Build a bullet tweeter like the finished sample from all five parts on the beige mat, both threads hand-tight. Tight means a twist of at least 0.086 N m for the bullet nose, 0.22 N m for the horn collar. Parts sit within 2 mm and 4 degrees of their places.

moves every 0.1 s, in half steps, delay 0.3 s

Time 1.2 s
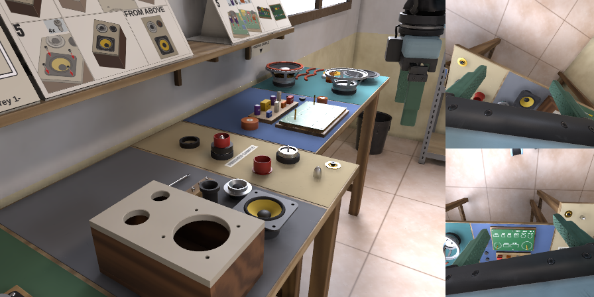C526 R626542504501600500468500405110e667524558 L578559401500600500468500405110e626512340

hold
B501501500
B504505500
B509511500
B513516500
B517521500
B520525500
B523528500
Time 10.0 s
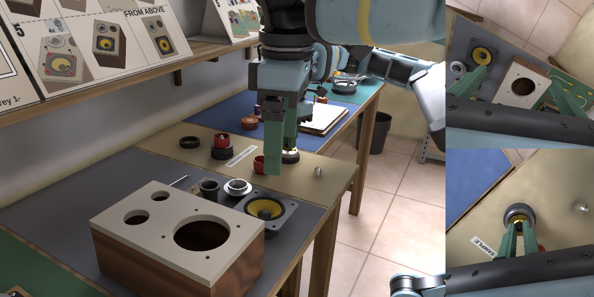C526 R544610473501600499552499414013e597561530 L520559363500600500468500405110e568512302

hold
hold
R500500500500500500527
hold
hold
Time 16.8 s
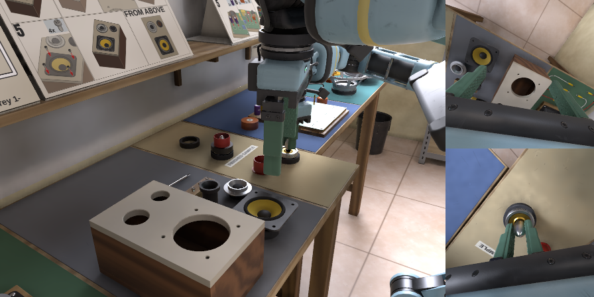C526 R544610473500600499530499405019e597561530 L520559363500600500468500405110e568511302

R500502500500608500500e503488501
R500502500500606500500
R500502500500606500500
R500502500500608500500e503488501
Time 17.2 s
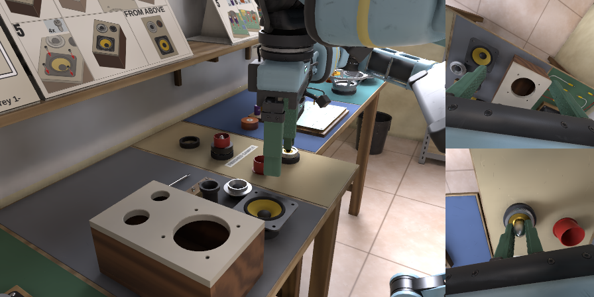C526 R544610473500600500452500412019e597559530 L520559363500600500468500405110e568512303

R500502500500606500500
R500502500500606500500
R500502500500608500500
R500502500500606500500e501490497
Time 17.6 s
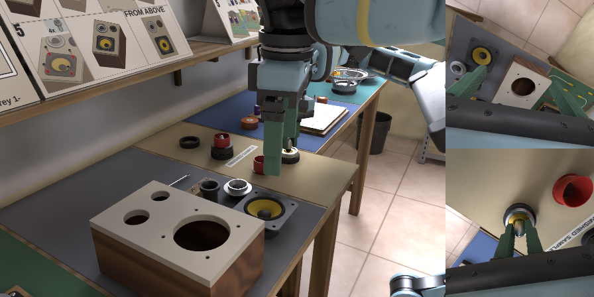C526 R544610473501600500403501474019e597556530 L520559363500600500468500405110e568512303

R500502500500608500500
R500502500500608500500e504484499
R500502500500606500500
R500502500500606500500
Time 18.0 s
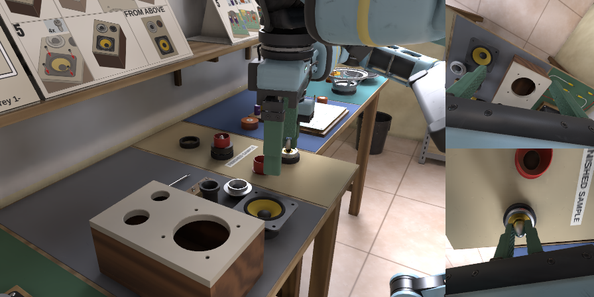C526 R544610473501600500415501553019e597555529 L520559363500600500468500405110e568512303

R500502500500608500500e501490497
R500502500500608500500
R500502500500606500500e504486499
R500502500500606500500
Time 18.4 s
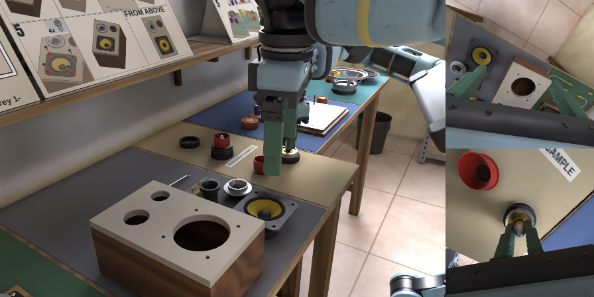C526 R544610473501600500480500598019e597552529 L520559363500600500468500405110e568512303

R500502500500608500500
R500502500500608500500e503486498
R500502500500608500500
R500502500500606500500
